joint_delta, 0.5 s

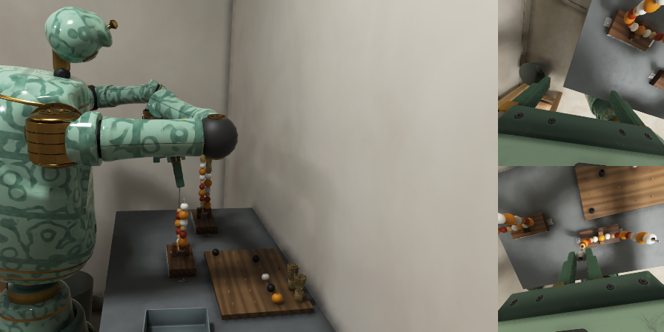R joints 101 12 -85 119 125 -122 155, 380 1 219, 19 -2 -98, -12 -99 -1, 19. L joints 81 80 -63 133 135 -121 95, 360 333 215, 0 -1 -100, 1 -100 1, 110. Torso joints 275. Base. Camera 123 -1173 583, 35 90 -25, 94 -35 6

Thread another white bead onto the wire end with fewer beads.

R479498496500485491504513 B500500500
